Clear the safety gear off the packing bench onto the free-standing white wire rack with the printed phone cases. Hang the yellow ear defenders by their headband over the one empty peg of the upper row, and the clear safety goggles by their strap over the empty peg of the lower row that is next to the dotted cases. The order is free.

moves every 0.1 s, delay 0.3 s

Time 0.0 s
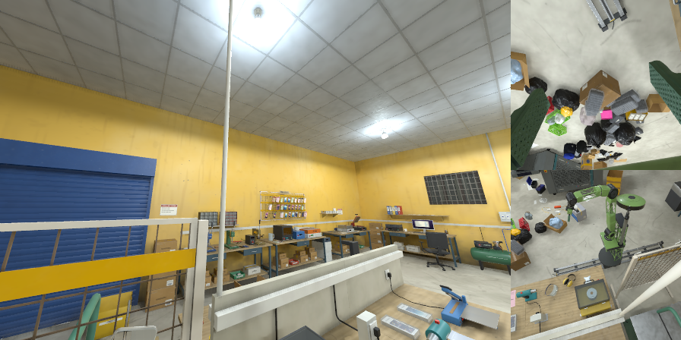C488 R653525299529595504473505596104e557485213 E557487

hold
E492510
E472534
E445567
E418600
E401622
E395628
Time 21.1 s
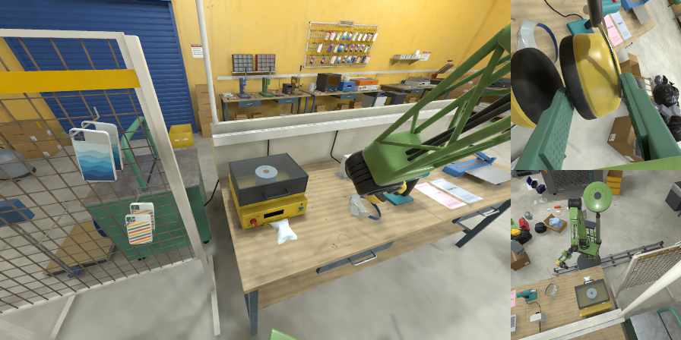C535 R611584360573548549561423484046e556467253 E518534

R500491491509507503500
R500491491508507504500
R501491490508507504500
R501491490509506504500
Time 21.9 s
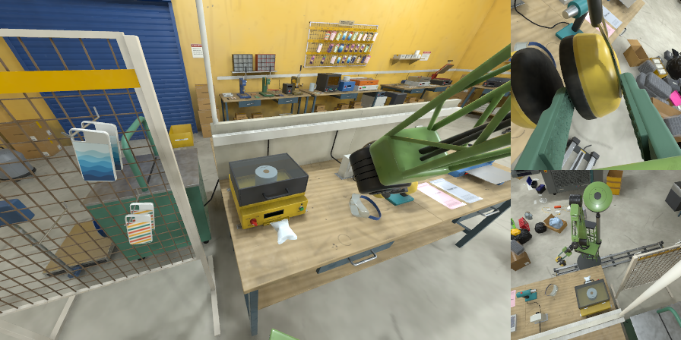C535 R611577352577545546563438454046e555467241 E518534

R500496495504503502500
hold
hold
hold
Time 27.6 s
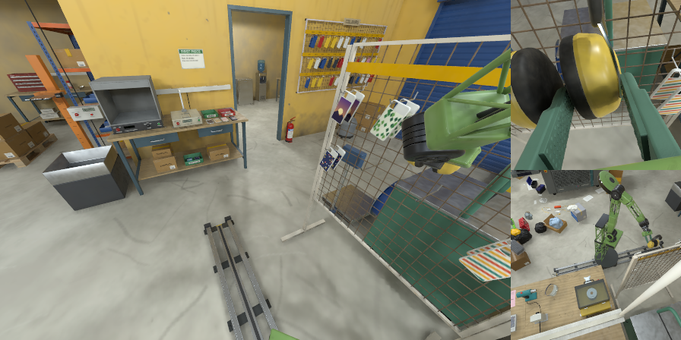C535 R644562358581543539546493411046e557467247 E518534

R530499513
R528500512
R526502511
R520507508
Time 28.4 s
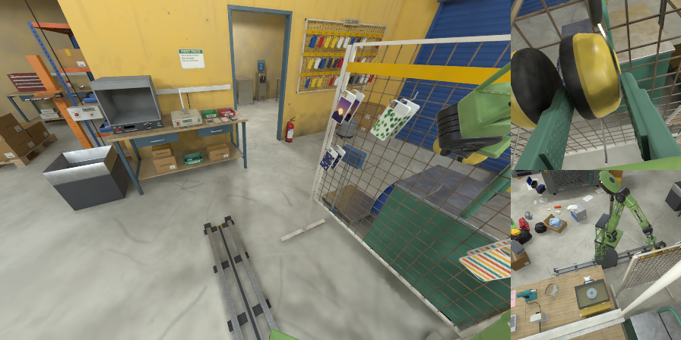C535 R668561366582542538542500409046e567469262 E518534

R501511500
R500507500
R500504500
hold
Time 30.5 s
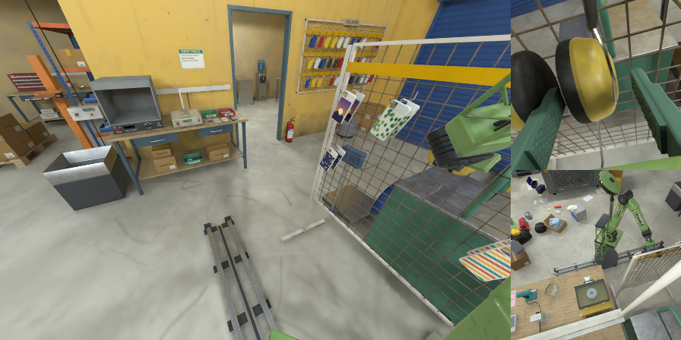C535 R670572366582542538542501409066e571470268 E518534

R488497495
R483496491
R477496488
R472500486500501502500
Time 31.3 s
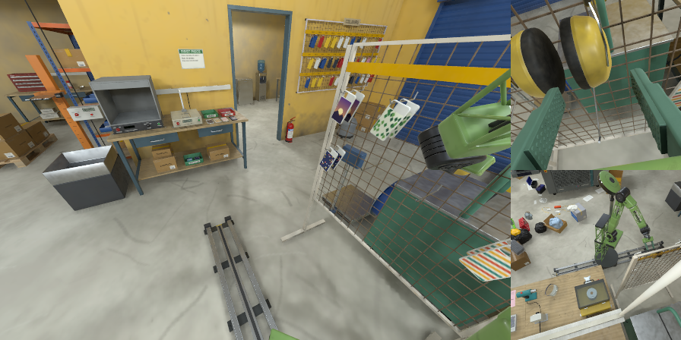C535 R656571359581545537541502409066e563468257 E518534

R470528477502507515500
R470530476502508516500
R471531477502508517500
R471530477502508517500
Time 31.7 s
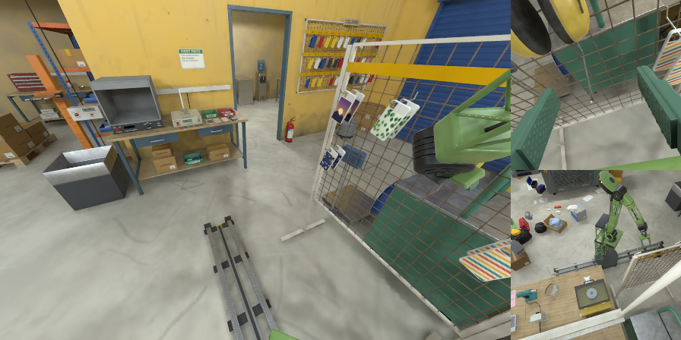C535 R643579350575557533532512406078e558467250 E518534

R472528479502508515500
R476523482501507513500
R482519486501506511500
R488513490501504508500
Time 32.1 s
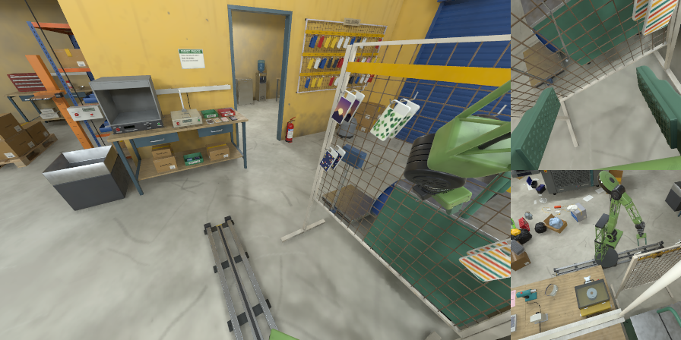C535 R630592340564572527517521404078e556467246 E518534

R492509494500502505500
R496504497
hold
hold
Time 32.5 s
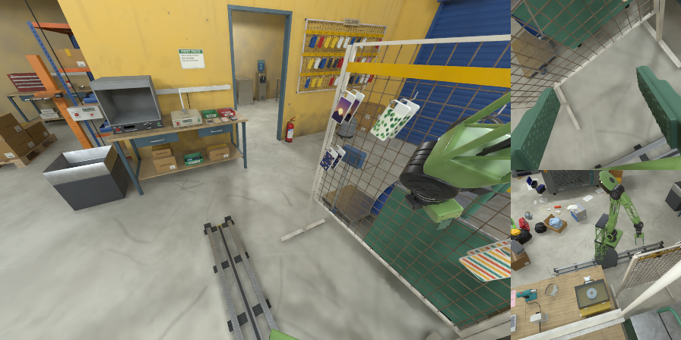C535 R624597336557578524509524403078e555467244 E518534

hold
hold
B500500497
B500500491
B500500485
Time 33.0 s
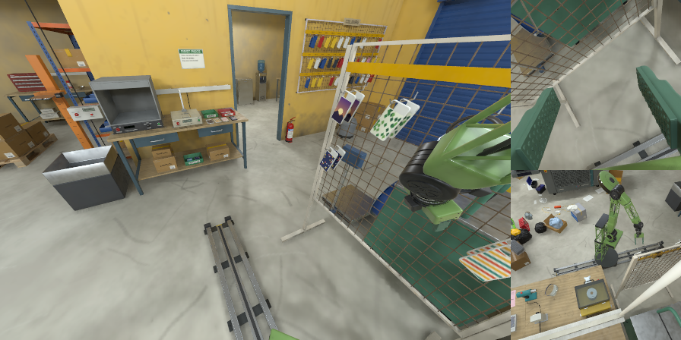C535 R624598335557579524508523403078e555467244 E518534

B500500478
B500500472
B500500466
B500500460
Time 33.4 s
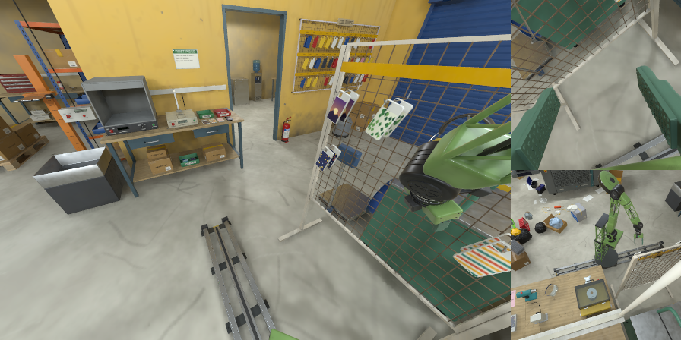C535 R624598335557579524508523403078e555467244 E518534

B500500455
B500500449
B500500444
B500500439
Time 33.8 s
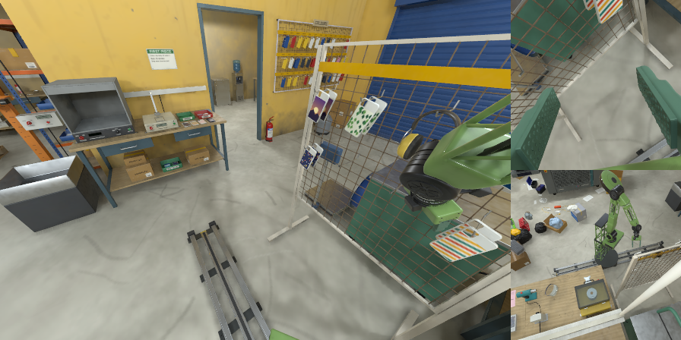C535 R624598335557579524508523403078e555467244 E518534

B500500435
B500500431
R500500500500501500500 B500500427
B500500424
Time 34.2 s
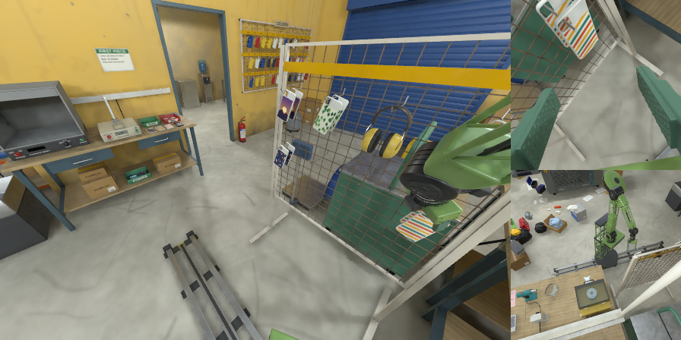C535 R624598335557579524509523403078e555467244 E518534

B500500421
R500500500 B500500418
B500500416
B500500415
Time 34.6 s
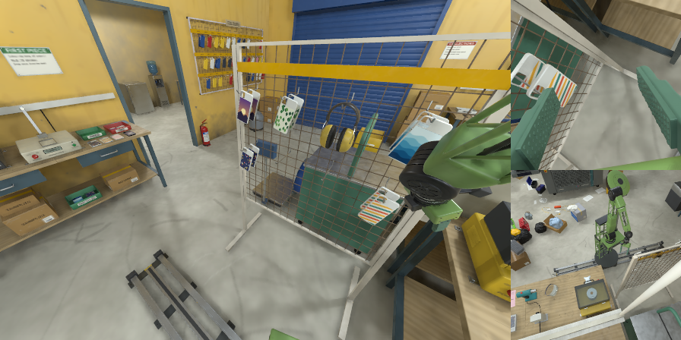C535 R624598335557579524508524403078e555467244 E518534

B500500414
B500500413
B500500413
B500500413
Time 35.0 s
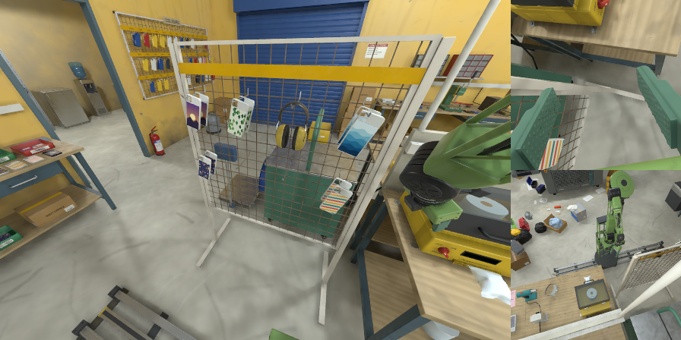C535 R624598335556579524508524403078e555467244 E518534

B500500414
B500500415
B500500417
B500500419
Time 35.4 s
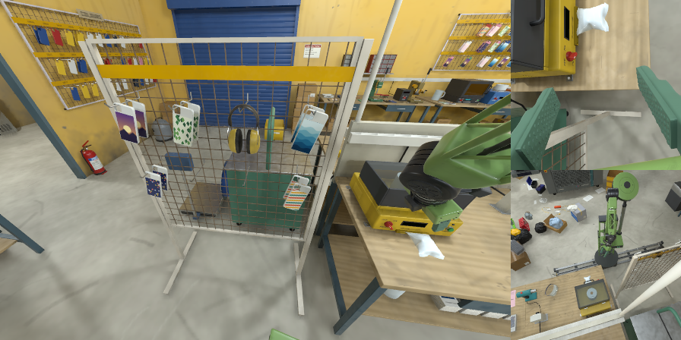C535 R624598335556579524508524403078e555467244 E518534

B500500422
B500500425
B500500429
B500500433
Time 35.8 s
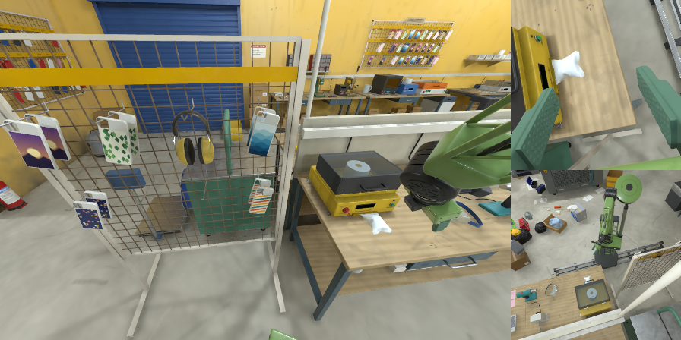C535 R624598335556579524508524403078e555467244 E518534

B500500437
B500500441
B500500446
B500500451
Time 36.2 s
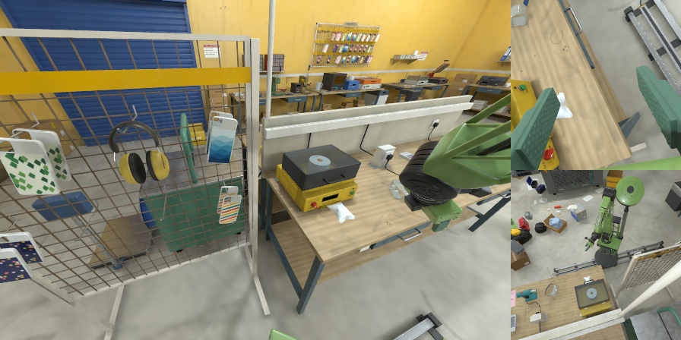C535 R624598335557579524508524403078e555467244 E518534

B500500457
B500500463
B500500469
B500500475
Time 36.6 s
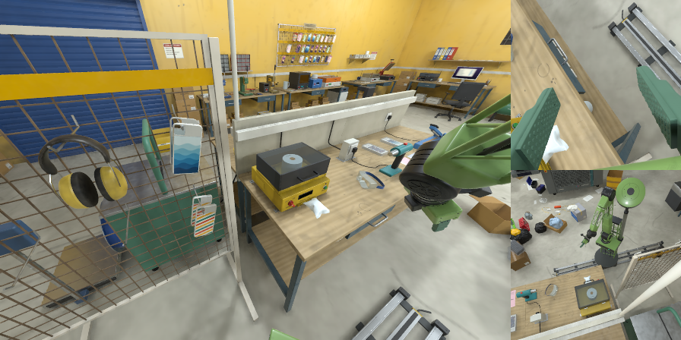C535 R624598335557579524508523403078e555467244 E518534

B500500481
B500500488
B500500494
hold
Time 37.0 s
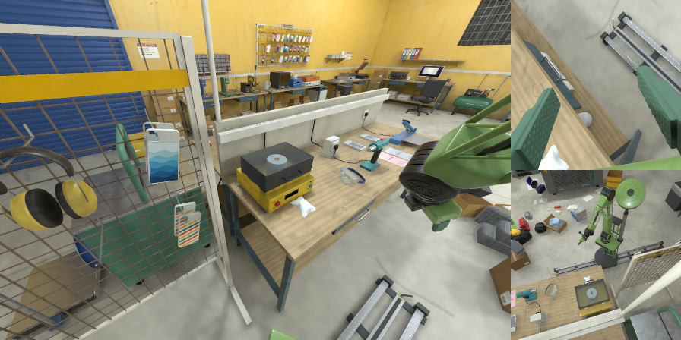C535 R624598335557579524508523403078e555467244 E518534

hold
R501502504500501501500
R502504510500502502500
R503508520501504504500
R504511527502506507500
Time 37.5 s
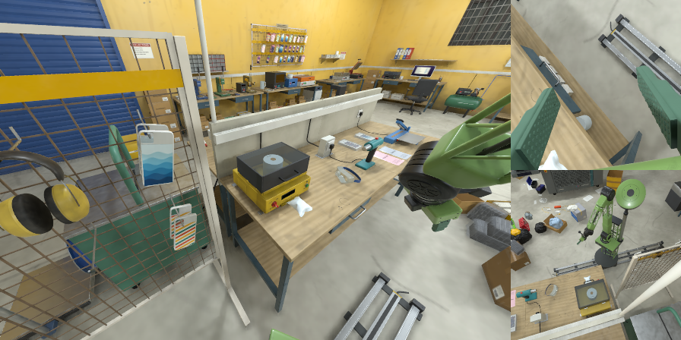C535 R624598336557579523508523403078e556467245 E518534

R506515537502509509500
R508517544503511510500
R508519549504511511500
R508519550504512511500
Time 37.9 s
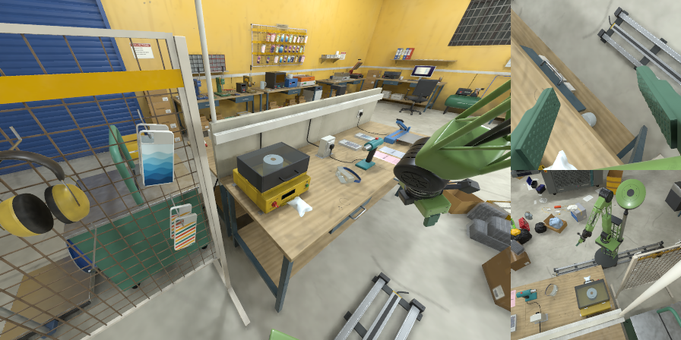C535 R626602345552583521498526403078e562468259 E518534

R508520551505512511500
R508520553505512511500
R509518551506512511500
R508519552506512511500
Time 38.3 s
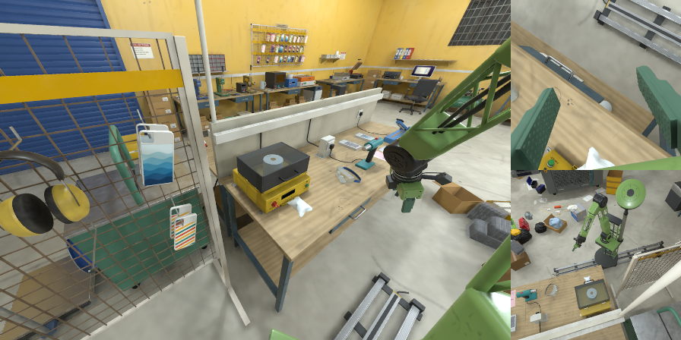C535 R629610366542589517477528407078e572473282 E518534

R508519552507512511500
R508519553507512510500
R508518553507512510500
R508518553508512510500
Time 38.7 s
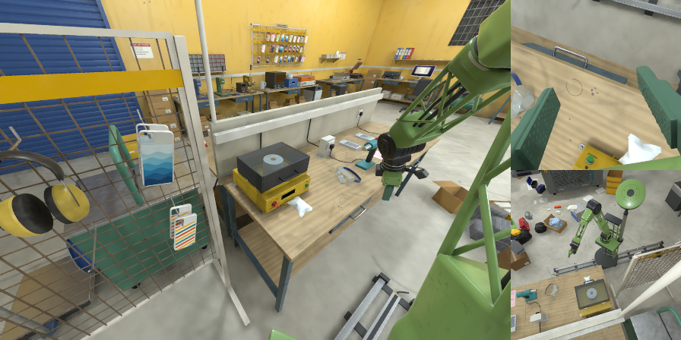C535 R633618388530594518456530415078e581480302 E518534

R509518553509512510500
R509518554509511510500
R508518554508511511500
R508517554508511511500
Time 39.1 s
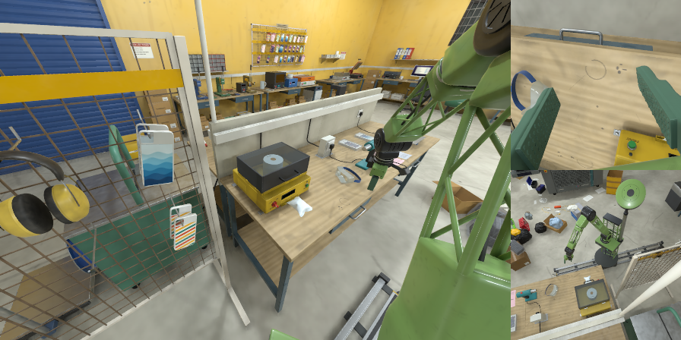C535 R637626410519595523437530428078e590489320 E518534

R509517554509511510500
R509517554510512510500
R509517554510511510500
R509517554509511510500
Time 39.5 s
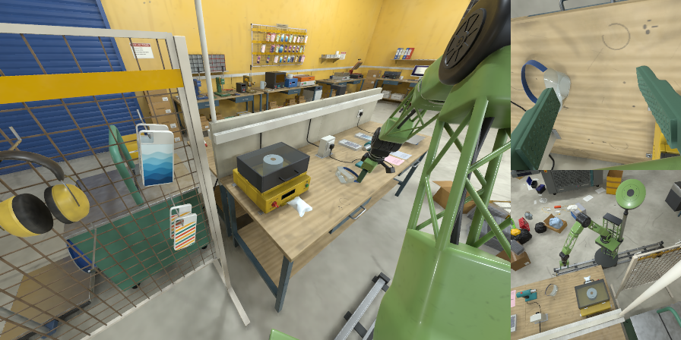C535 R640634433509595531422526444078e598501335 E518534

R510517554509511510500
R510516554510511510500
R510516554510511509500
R510516554510511509500
